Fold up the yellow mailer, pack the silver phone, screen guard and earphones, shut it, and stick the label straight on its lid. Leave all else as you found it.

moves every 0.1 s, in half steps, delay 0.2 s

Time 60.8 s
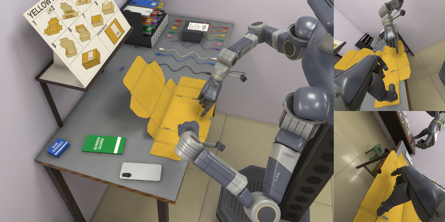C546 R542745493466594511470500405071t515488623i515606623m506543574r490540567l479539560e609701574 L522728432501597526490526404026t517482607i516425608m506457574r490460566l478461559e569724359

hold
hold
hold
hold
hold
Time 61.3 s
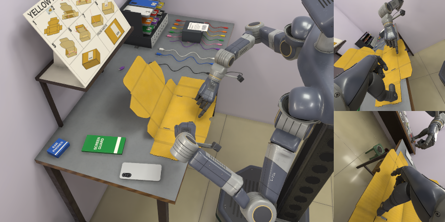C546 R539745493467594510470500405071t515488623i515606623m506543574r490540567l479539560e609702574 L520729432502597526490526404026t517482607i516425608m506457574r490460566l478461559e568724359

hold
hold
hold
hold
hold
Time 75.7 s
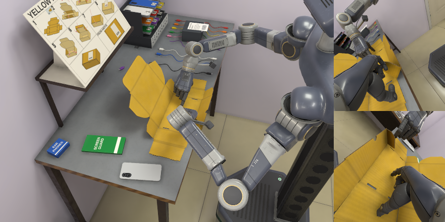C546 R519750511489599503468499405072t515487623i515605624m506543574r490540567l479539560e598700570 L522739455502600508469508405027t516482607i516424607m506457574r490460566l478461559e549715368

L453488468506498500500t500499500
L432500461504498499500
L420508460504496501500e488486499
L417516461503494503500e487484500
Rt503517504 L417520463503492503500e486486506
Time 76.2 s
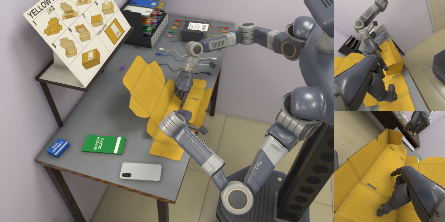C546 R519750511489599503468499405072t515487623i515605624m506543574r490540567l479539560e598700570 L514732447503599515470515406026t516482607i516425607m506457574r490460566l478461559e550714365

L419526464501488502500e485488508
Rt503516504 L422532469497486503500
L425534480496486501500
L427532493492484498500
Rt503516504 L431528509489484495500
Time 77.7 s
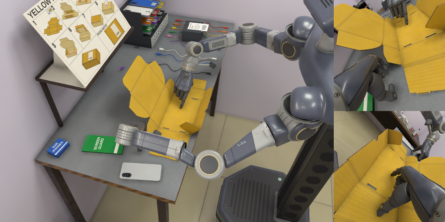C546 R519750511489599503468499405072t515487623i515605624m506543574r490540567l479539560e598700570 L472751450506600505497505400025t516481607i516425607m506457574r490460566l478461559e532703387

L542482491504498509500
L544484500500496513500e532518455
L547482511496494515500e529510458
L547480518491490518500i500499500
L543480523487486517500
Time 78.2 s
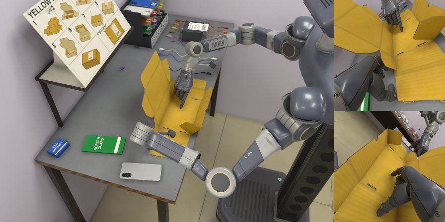C546 R519750511489599502468499405072t515487623i515604624m506543574r490540567l479539560e598700571 L482747449498600508499508400025t516481607i516425607m506457574r490460566l478461559e541710374

Ri501487503 L539482532483480516500
Rt502511503 L538484549481476515500
L534486562482472513500
Rt502506501i503492502 L525490564480468511500
Rt502506501 L515496556481466507500
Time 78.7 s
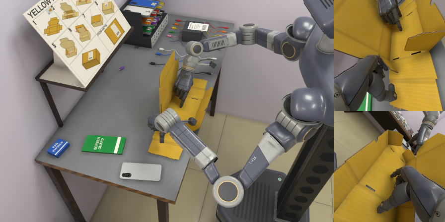C546 R519749511488599501469497405064t516492624i514599625m506543574r490540567l479539560e599701571 L491743453483598495517498402025t516481607i516426607m506457574r490460566l478461559e544709368

Rt502505501 L510502551484466504500i500498500
Rt502504501 L504508545487468502500
Rt502503501i504492502 L497512539489472501500
Rt502502500 L496516534494474498500e480490548
Rt502501500 L496516528497478497500
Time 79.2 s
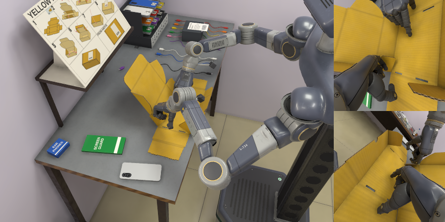C546 R519749511489599503468499405065t515492624i514600625m506543574r490540567l479539560e597700570 L496742466483596476547487413026t516481607i516424607m506457574r490460566l478461559e534705382

L497510516496488499500
Rt501500500 L501500504i500500501
Ri504492502 L501482490501504498500
Rt501499500 L498466479506512495500
Rt501499500 L488460476507516496500
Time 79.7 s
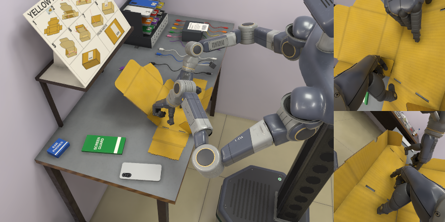C546 R519749511489599503468499405065t516491624i515599625m506543574r490540567l479539560e598700570 L495745471488595470560483422026t516481607i516424608m506457574r490460566l478461559e531703390

Rt501498499 L478458483508518494500i500501500
L470458489510518493500i500501499
Rt501499499 L472460490513514491500
Rt501501500 L494466486515502486500
Rt501502501 L518472480515488477500e509500478
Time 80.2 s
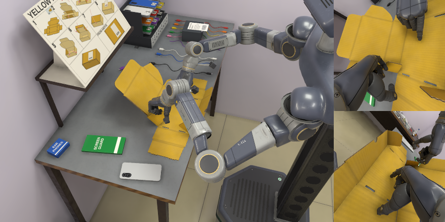C546 R519749511489599502468499405066t515490623i515599625m506543574r490540567l479539560e598700570 L491734467489597479547486413025t516481607i516425608m506457574r490460566l478461559e532700384

Rt502503501 L540476476515476469500e512504472
L549480475513470468500
Rt501502500 L533490487508480479500
Ri504492502 L511498497
L501500502
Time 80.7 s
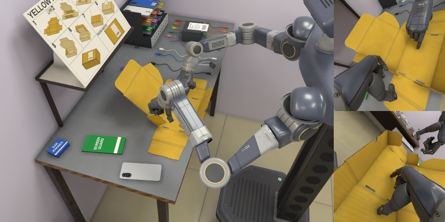C546 R519749511489599502468499405066t516490623i515599625m506543574r490540567l479539560e598700570 L498726461513599494556488418025t516481607i516425607m506457574r490460566l478461559e535702377

Rt501502500
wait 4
Rt502502501
hold
L502500501
L521494492506488487500
L544486479512476474500
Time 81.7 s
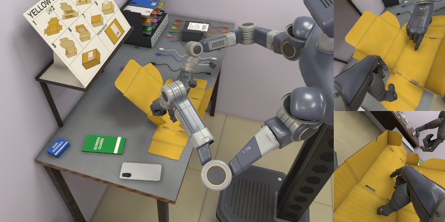C546 R519749511489599503468499405066t516490623i515599625m506543574r490540567l479539560e598700570 L499726461516599495558487420025t516481607i516425607m506457574r490460566l478461559e535702377

Rt502501500 L537488481509480478500
hold
Rt503501500 L501500502501498498500
Rt503501500
hold
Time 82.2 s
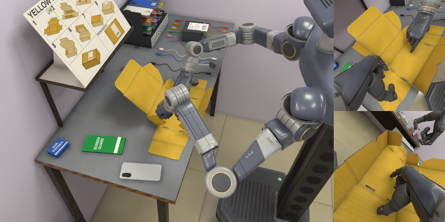C546 R519749511489599503468499405066t516490623i516599625m506543574r490540567l479539560e598700570 L506724457529596504566483427025t516481607i516425607m506457574r490460566l478461559e538705374

hold
hold
hold
hold
hold
hold
hold
hold
hold
hold
Ri503492502
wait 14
L494502505516490488500t500503500i500497500
L487502509531480478500t499509508i498489512
L483502510537474473500t499511513i499488514
L482504511537474473500t499508511i499492510e532546499
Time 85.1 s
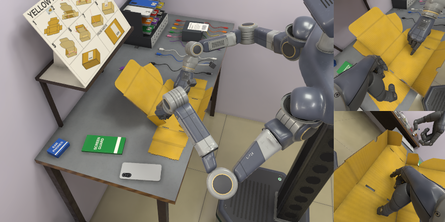C546 R519749511489599503468499405066t516490623i516600625m506543574r490540567l479539560e598700570 L505724459534593513569485429028t516483607i516424608m506457574r490460566l478461559e540707373

L484504512537476473500e535546500
L485504510537476473500t499501501e538548505
L485506510537474473500t500501500e541552510
L486506513536474475500t500501500e542552514
L488506513536474475500e543550517
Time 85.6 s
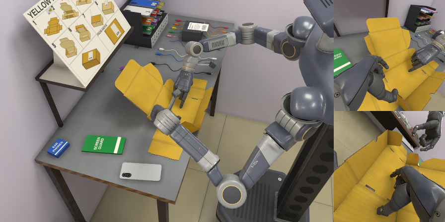C546 R519749511489599503468499405066t516490622i516600625m506543574r490540567l479539560e598700570 L501724463548570553581489442043t515492620i515413621m506457574r490460566l478461559e549720374

L488506513537476473500e546548520
L488506513539476474500e547546524
Ri503492502 L488508513536476475500
L489510516534476477500
L489514516530478477500
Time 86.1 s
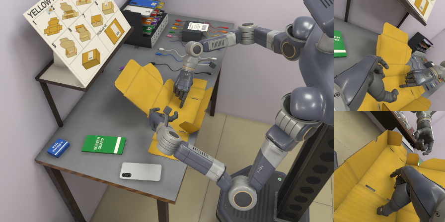C546 R519749511489599503468499405066t516490622i515600625m506543574r490540567l479539560e598700570 L498724467544533583590485458043t515493620i515413621m506457574r490460566l478461559e561734379

L488522513520486483500
L486528513510492488500
L489530509504496493500
L496530507500500494500
L506520502496500493500
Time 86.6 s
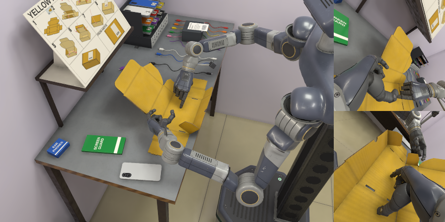C546 R519749511489599503468499405066t516490622i515600625m506543574r490540567l479539560e598700570 L494729471535509593592477468043t515493620i515413621m506457574r490460566l478461559e570741386

L518510497496500491500
L528504491495500488500
L534504491494500486500
L536506492494500484500e521506492
L534510491492502483500i497499500e521504492
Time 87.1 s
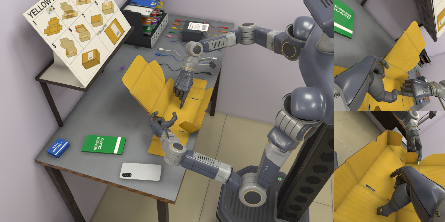C546 R519749511489599503468499405066t516490622i515600625m506543574r490540567l479539560e598700570 L497731470535508593590470469043t515493620i517413621m506457574r490460566l478461559e573742386

L532516491492502483500e521506498
L529518494494502484500i496496499
L517516499i496493499
L504512501i495491499
Li495492499
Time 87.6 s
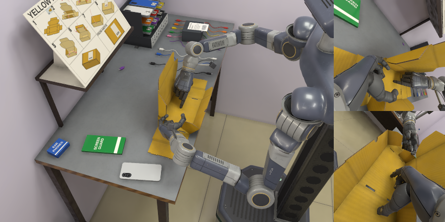C546 R519749511489599503468499405066t516490622i515600625m506543574r490540567l479539560e597700570 L506732467536507593586459470041t515493620i518417621m506457574r490460566l478461559e579744386

Li494492499
Li494491499
Li493491499
hold
Li492491498
hold
Li491491497
hold
Li491491497
hold
Li491491497
L498516501496500491500
hold
Li491491498
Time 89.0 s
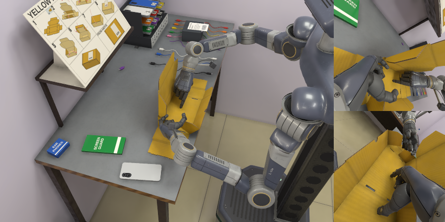C546 R519749511489599503468499405066t515490623i515600625m506543574r490540567l479539560e597700570 L506731467536508593586460469043t515493620i516414621m506457574r490460566l478461559e580745386

Ri504492502
hold
Li491491498
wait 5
Li492492497
hold
hold
hold
hold
R507512506t501514503i501487502
R507492504501498498500t500517498i500486496
R509466498499502504500t500517493i500487496
R511442491497506510500t499512488i499492488e516478515
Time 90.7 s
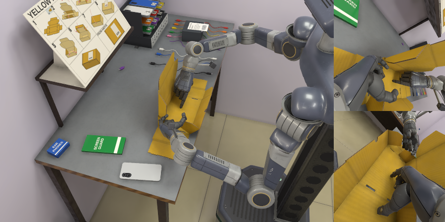C546 R519749511489599503468500405064t515492623i515600625m506543574r490540567l479539560e597700570 L506731467536508593586460470043t515493620i515414621m506457574r490460566l478461559e579745386

R522430483494508513500t500509486i501491485e529476521 Li492489497
R531432478493510517500t500505491i501491487e541484522
R549450475493512517500t501506494i501497493e556496523 Li492488498
R567472476496512515500t500502499i499502500
R582492476498512514500t501508498i501494498m500500499r500501498l500500499
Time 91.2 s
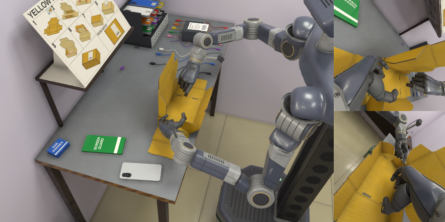C546 R524734508480598500463493407030t516515609i516577609m506543574r490540567l479539560e604696575 L506731467536508593586459470043t515493620i515415621m506457574r490460566l478461559e580745386

R586508475498512514500t500501499i500498500m501500500r500500499l500500499
R580520477499510512500t500505498i501494498m500500499r500500498e581524501 Li493489497
R569532478500508508500t500498500i500502501m500500501r500500501l500500501
R553544482500506506500l500500501
R537552486501504504500
